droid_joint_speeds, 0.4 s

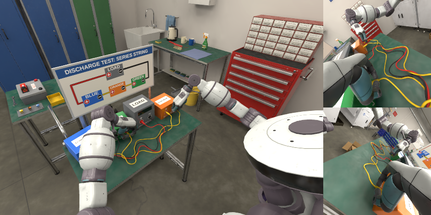R joints 89 49 -34 90 93 -86 -70, 803 -313 845, 27 1 -96, -5 100 0, 0, tips 25 43 134, 27 70 136, 9 56 78. L joints 99 29 -47 83 88 -88 -50, 824 70 841, 6 0 -100, 4 100 0, 0, tips 24 -44 133, 27 -70 136, 9 -56 79. Torso joints 273. Base. Camera 207 376 1571, 58 -54 -61, -67 -74 1

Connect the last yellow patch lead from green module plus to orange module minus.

[-0.09, 0.04, 0.06, 0.11, -0.06, 0.16, -0.09, 1.00, 0.000, 0.000, 0.000, 0.000, 0.000, 0.000, 0.000, 0.000, 0.000, -0.09, 0.14, 0.01, 0.33, -0.22, 0.32, -0.06, 1.00, 0.000, 0.000, 0.000, 0.000, 0.000, 0.000, 0.000, 0.000, 0.000, 0.000, 0.000, 0.000, 0.000]
